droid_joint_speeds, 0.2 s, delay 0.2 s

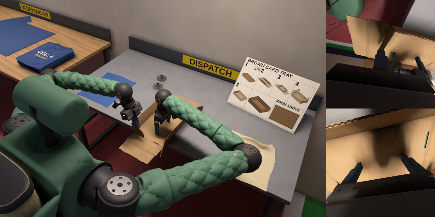R joints 79 33 -85 114 81 -92 -12, 665 -23 15, 0 0 -100, -100 -4 0, 110. L joints 75 46 -75 135 86 -80 -3, 530 48 88, 0 -35 -94, 100 1 0, 0. Torso joints 549. Base. Camera -215 -585 1054, 64 41 -65, 55 -83 2

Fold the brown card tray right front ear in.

[-0.02, -0.02, 0.03, 0.00, -0.01, -0.03, 0.43, 0.00, 0.14, 0.21, 0.08, 0.18, 0.10, -0.22, 0.43, 1.00, 0.000, 0.000, 0.000, 0.00]
